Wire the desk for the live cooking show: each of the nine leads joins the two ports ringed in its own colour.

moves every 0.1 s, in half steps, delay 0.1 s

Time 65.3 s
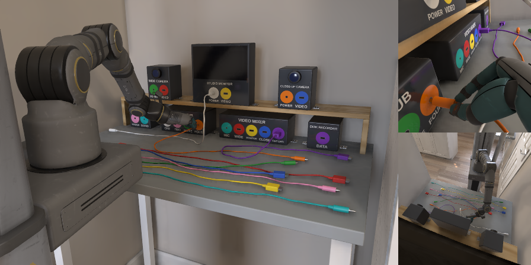C516 R491580546540560569587499451000t512532604i513547605m506537556e439504467

R508500515m500500501
R511500520
R512500522
R512500522t503507498
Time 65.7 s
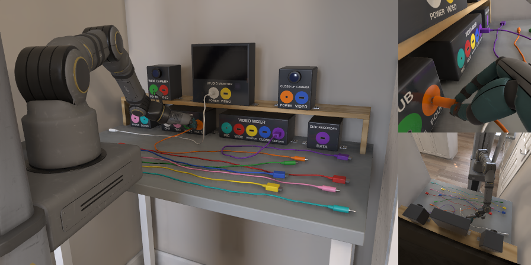C516 R491581547540560569587499451000t511532604i513547605m506537556e440505467

R511500522t502507498
R508502515
R506502502t507507498
R504502495
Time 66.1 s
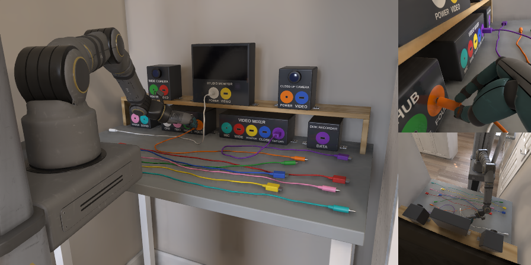C516 R492580548540560569587499451000t506532604i513547605m506537557e440506467

R502502492t509507499i501492498
R500502494
Rt507509498i501493498
Ri501494498
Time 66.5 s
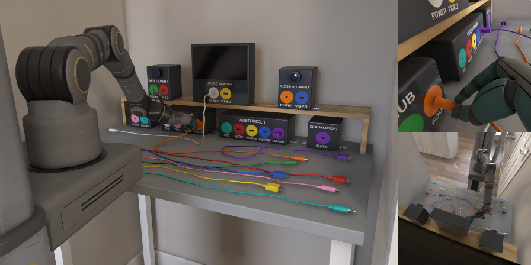C516 R492581547539560570587500451000t509531605i514546606m506537557e440505467

hold
Ri501495498m500500499
hold
hold
R504496501i500494498m500500499
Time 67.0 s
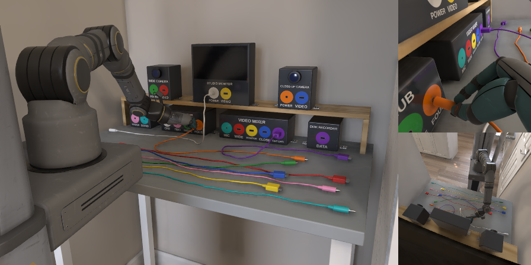C516 R491581547539560570587500451000t511533604i514546605m506537556e440504467

R506494502
R508492502t502505498i501494498
R508492502
R508494500
